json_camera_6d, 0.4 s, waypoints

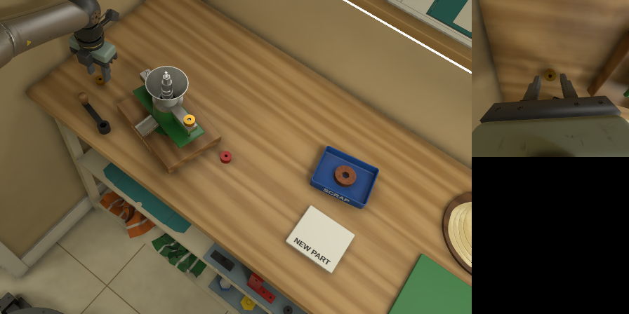R -371 -228 1246, -10 48 87, 89 44 -14, 40. Base. Camera 1052, 10 -48 -87
{"arm": {"position": [-0.371, -0.228, 1.246], "rotation": [0.446, -0.759, 0.474, 0.889, 0.435, -0.141], "gripper": 0.040}, "base": [0.000, 0.000, 0.000]}

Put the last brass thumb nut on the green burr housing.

{"arm": {"position": [-0.374, -0.214, 1.270], "rotation": [0.455, -0.759, 0.466, 0.886, 0.439, -0.150], "gripper": 0.040}, "base": [0.000, 0.000, 0.000]}
